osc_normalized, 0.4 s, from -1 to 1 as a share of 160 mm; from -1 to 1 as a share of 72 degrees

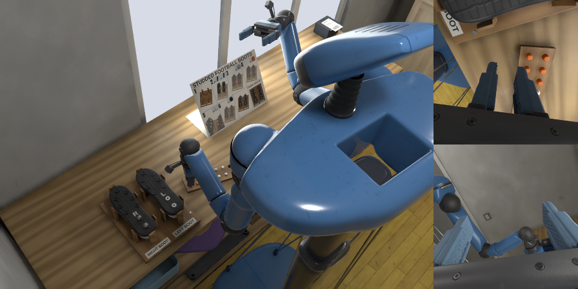R 565 -167 1445, -26 96 13, 93 29 -24, 94. L 432 206 962, 0 1 -100, 94 -34 0, 25. Base. Camera -356 683 2388, 49 -38 -79, -57 -82 4

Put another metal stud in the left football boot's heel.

[0.000, 0.000, 0.000, 0.000, 0.000, 0.000, -1.00, 0.046, -0.585, -0.154, -0.002, 0.001, 0.026, 0.47, 0.000, 0.000, 0.000]
